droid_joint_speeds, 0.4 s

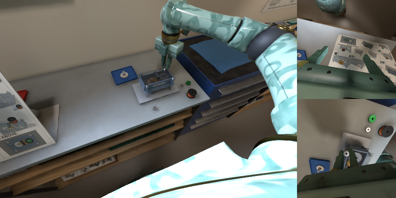R joints 94 46 -79 91 125 -118 -33, 553 -263 927, 0 0 -100, -89 -46 0, 16. L joints 147 68 -108 115 164 -133 95, 402 337 1106, 0 -1 -100, 1 100 -1, 110. Torso joints 254. Base. Head -21 55. Camera 169 -26 1277, 53 -20 -82, -36 -93 0

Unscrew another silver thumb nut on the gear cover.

[-0.26, -0.05, 0.39, 0.01, -0.01, -0.32, -2.06, 0.92, 0.00, 0.00, 0.00, 0.00, 0.00, 0.00, 0.00, 0.00, 0.000, 0.000, 0.000, 0.000, 0.00, 0.00]
